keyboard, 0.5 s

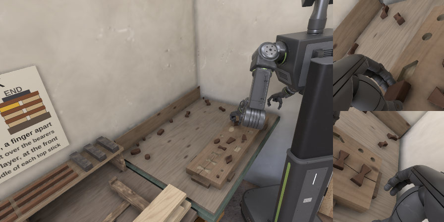R 640 683 1179, -2 100 4, -58 -5 81, 50, tips 13 8 104, 20 70 105, 5 71 106, -9 34 56, -18 33 50. L 387 758 1145, 0 100 0, 50 0 -86, 22, tips 13 -20 105, 20 -56 105, 6 -55 105, -8 -34 55, -18 -33 50. Base. Camera 837, -5 47 88, 99 11 0

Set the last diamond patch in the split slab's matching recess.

L> d10 r6 w29 q3 x18 thumb 1 -11 -3 index -1 3 -1 middle 0 5 -2 ring 0 0 -2 little 0 0 -2
